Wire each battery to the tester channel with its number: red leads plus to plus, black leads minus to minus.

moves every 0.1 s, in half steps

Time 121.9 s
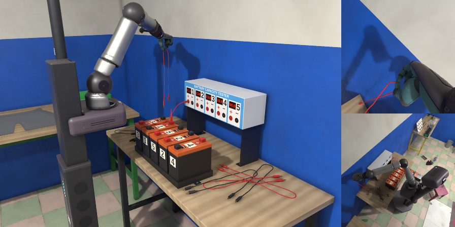C519 R492549707518594529547466581000t518538607i520551608m506545562r490543556l478541551e458496581

hold
hold
hold
hold
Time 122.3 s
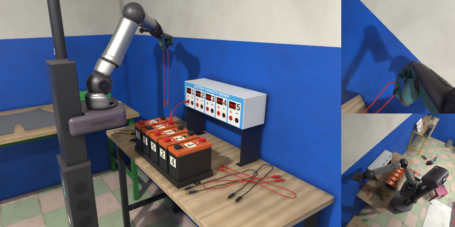C519 R492549707518594529547466581000t518538607i520551608m506545562r490543556l478541551e458496581

hold
hold
hold
hold
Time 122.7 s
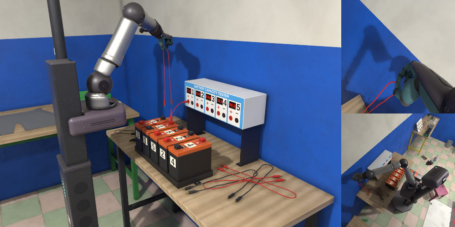C519 R492549707518594529547466581000t518538607i520551608m506545562r490543556l478541551e458496581

hold
hold
hold
hold
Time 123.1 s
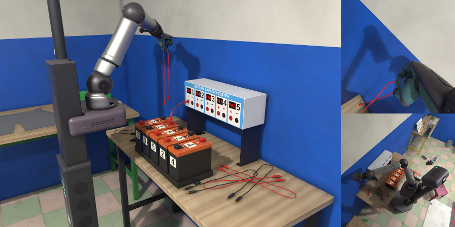C519 R492549707518594529547466581000t518538607i520551608m506545562r490543556l478541551e458496581

hold
hold
hold
hold
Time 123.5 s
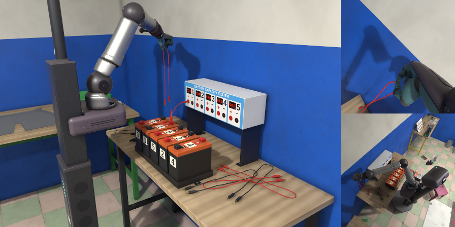C519 R492549707518594529547466581000t518538607i520551608m506545562r490543556l478541551e458496581

hold
hold
hold
hold
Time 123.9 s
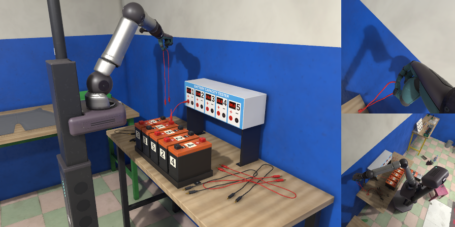C519 R492549707518594529547466581000t518538607i520551608m506545562r490543556l478541551e458496581

R503498493496502505500
R509498489493506512500
R517498479489512517500
R528498470490518519500
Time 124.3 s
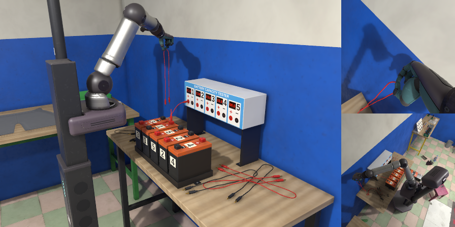C519 R493549706515595526550469581000t518538607i520551608m506545562r490543556l478541551e460497581

R536498461490526519500e504502502
R547496450490530519500e501500498
R557496442488534519500e502500496
R564496436488534519500e507502494
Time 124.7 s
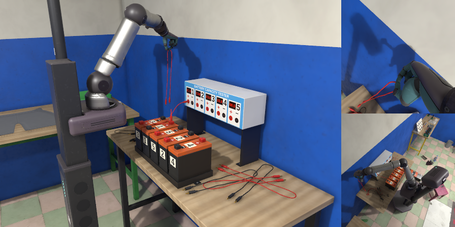C519 R499549699507598518564482574000t518538607i520551608m506545562r490543556l478541551e461497581

R570498432488534519500
R570500432486534518500
R568508431487534516500
R567524435486536513500
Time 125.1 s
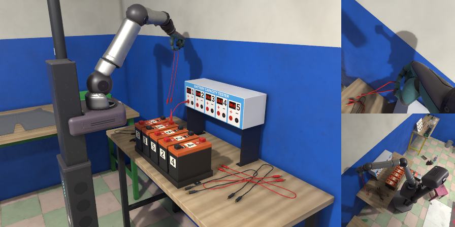C519 R510549689500599510578493562000t518538607i520551608m506545562r490543556l478541551e463498580

R561552437489536511500
R554578445493534506500
R543604455497530503500
R533618464500524500500e509510510
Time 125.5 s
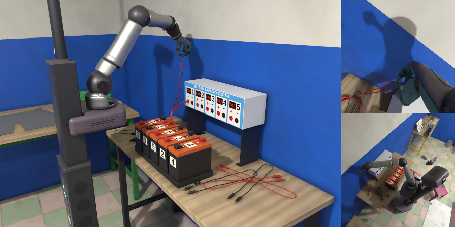C519 R519560681497600506589500547000t518538607i520551608m506545562r490543556l478541551e465499580

R522620474500516500500e511512515
R511612483
R503594488500504500500
R495574491
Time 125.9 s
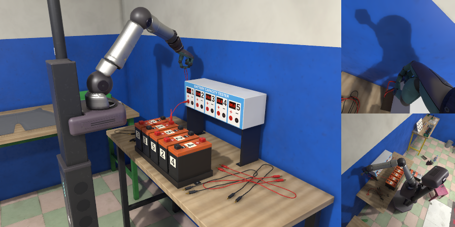C519 R522576678497600506591500540000t518538607i520551608m506545562r490543556l478541551e466501582

R491556492
R487542490
R485534489
R482530490
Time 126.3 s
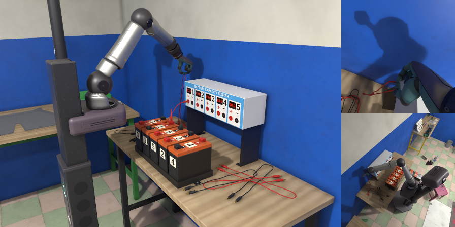C519 R521585677497600506592500540000t518538607i520551608m506545562r490543556l478541551e467502583

R482528490
R482528490
R481528490
R477528488
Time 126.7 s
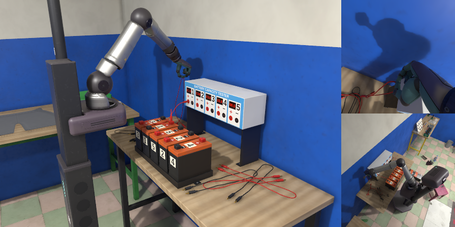C519 R518590676497600506592500540000t518538607i520551608m506545562r490543556l478541551e466502584

R465530481
R450534475
R427542467
R409550459e450472505
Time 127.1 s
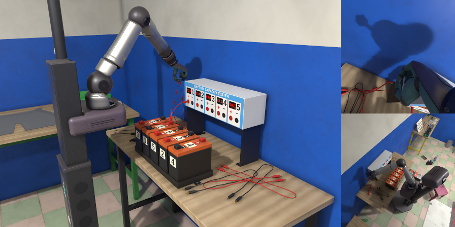C519 R512596673498600506592500540000t518538607i520551608m506545562r490543556l478541551e463500584

R393562455
R387574450
R384588446
R382598446
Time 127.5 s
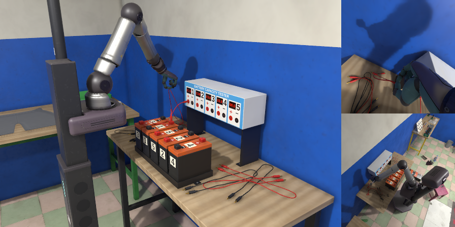C519 R495607666498600506592500540000t518538607i520551608m506545562r490543556l478541551e455496586

R382608446
R381618448
R379628447
R379636447
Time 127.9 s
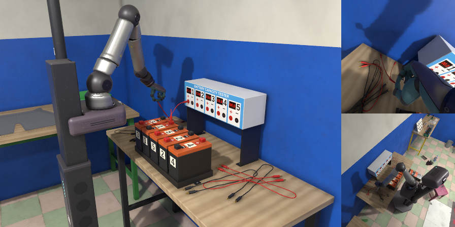C519 R477625658498600506592500540000t518538607i520551608m506545562r490543556l478541551e452499595

R381642448e527586605
R381646448e531612617
R380654449
R380658449
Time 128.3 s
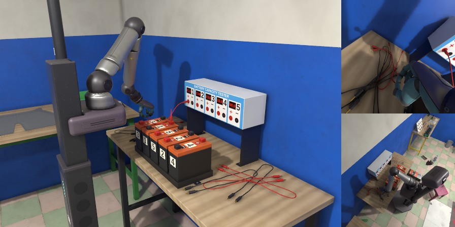C519 R459648650498600506592500540000t518538607i520551608m506545562r490543556l478541551e456514612

R388652452
R401638456
R424606464
R448574474
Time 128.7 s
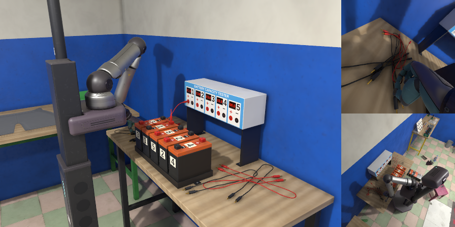C519 R443670644497600506592500540000t518538607i520551608m506545562r490543556l478541551e454538630

R470542483
hold
hold
hold
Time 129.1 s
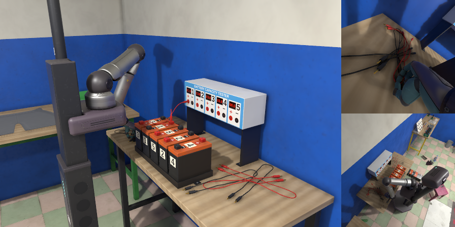C519 R439675642497600506592500540000t518538607i520551608m506545562r490543556l478541551e452545633

hold
hold
Rt500509494i501494495m500499503r500499502l500500501
Rt499500498i499504499m500498507r500498506l500499503
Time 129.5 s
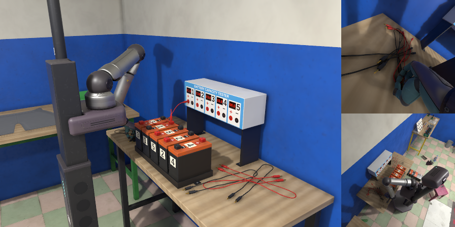C519 R439675642497600506592500540000t518538607i520551608m506545563r490543556l478541551e452545633

Rt499494499i498511500m500498509l501498507
Rt499492500i498512500m500500505
Rt500493501m500500502r500500502
Ri499503501m500500502r500500502l500500502
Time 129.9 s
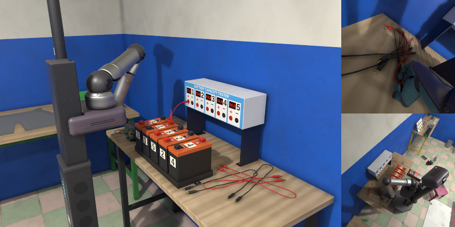C519 R439675642497600506592500540006t517532606i518563607m507543571r490541562l479539558e452545633

Rm500500502
Ri500499500m500500502r500500502l500500501
Rm500501502r500500502
hold
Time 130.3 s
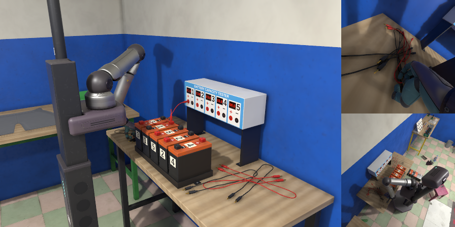C519 R439675642497600506592500540007t518531606i518563608m507543573r490541565l479539559e452545633

R499492497r500500502
R499480497
R499448497
R499424497
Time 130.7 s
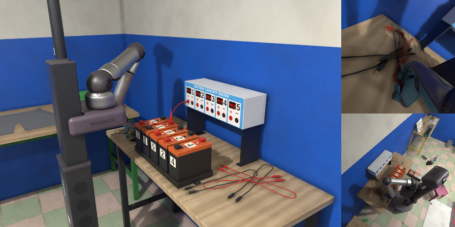C519 R439674642497600506592500540007t518531606i518563608m507544574r490541566l479539559e452542632

R501430498
R499456497
hold
hold
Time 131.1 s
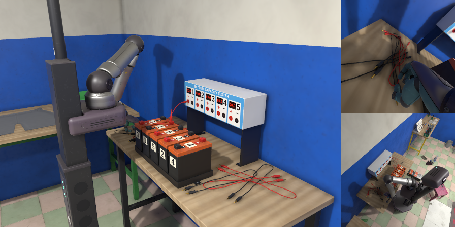C519 R439664642497600506592500540007t518531606i518563608m507544574r490541566l479539559e451533628

hold
hold
hold
R507494503500506500500t500497500i500503500
R518488510501512498500
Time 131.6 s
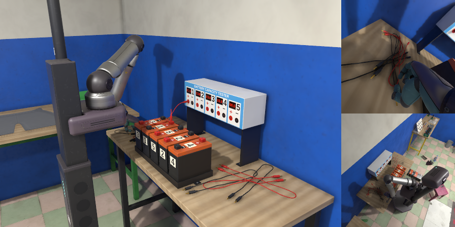C519 R440664642497600506592500539009t518530606i518564608m507544574r490541566l479539559e451533628

R539484525499520497500
R561482541497526497500
R584484557495534496500e525482476
R603486570493540495500e531492478
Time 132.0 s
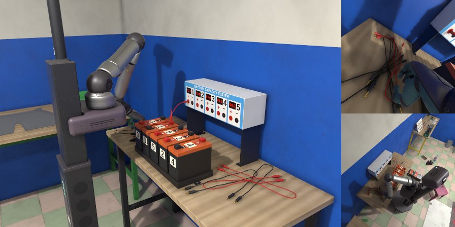C519 R447662647500600505596499528012t518528606i518566608m507544574r490541566l479539559e453530626

R611490577493544495500e533506484
R615492581493548497500
R615496583494550498500
R615496581496552498500
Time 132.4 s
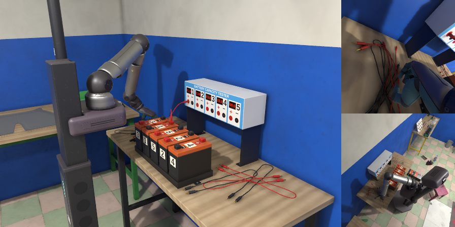C519 R467661662503600500600497500012t518528606i518566608m507544574r490541566l479539559e459532624

R614496579500554500500
R613496578504554500500
R612496574506554500500
R611496571509552499500
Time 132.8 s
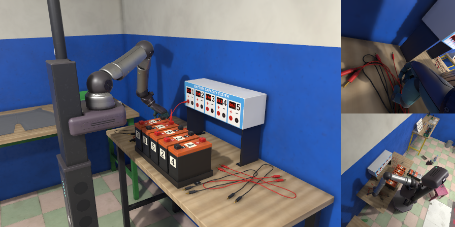C519 R484661675503600501596497471012t518528606i518566608m507544574r490541566l479539559e464540624

R604496563511548500500
R595496553511542500500
R574500540509536499500
R554502527507528499500
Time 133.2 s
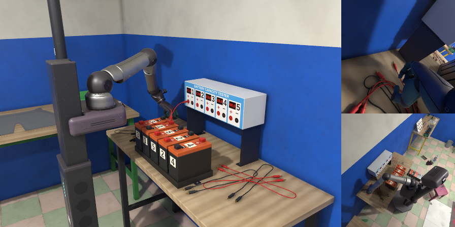C519 R499661684503600505587500450012t518528606i518566608m507544574r490541566l479539559e468550626

R532504516
R517502507503510499500
R506502502
hold
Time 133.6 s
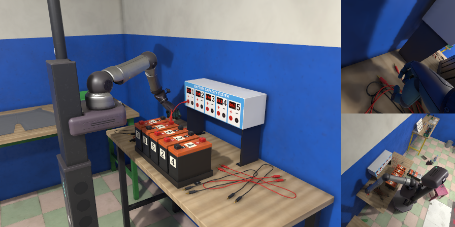C519 R502661685504600506583500445012t518528606i518566608m507544574r490541566l479539559e468554626

hold
R499498497
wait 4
R499496497
hold
hold
R508514506500496500500
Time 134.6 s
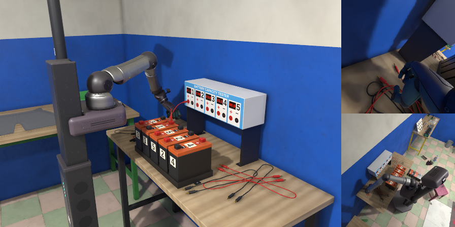C519 R501661685504600506583500445012t518528606i518566608m507544574r490541566l479539559e468554626

R516532513500490500500
R524554521500486500500
R526566522500484500500
R519566517
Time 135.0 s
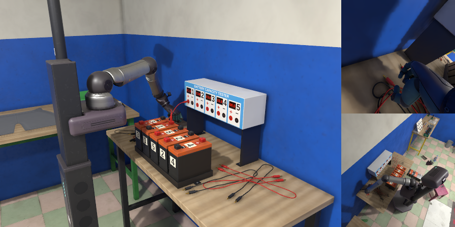C519 R505669689503600506587500451012t518528606i518566608m507544574r490541566l479539559e468562628

R511554509501492498500
R506534502
R503518497
R512506488
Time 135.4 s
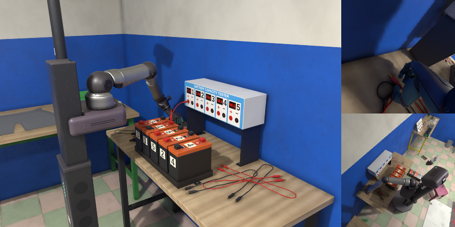C519 R506675690504600506588500453012t518528606i518566608m507544574r490541566l479539559e467568629

R524502475
R531500468
R532500466
R522498474
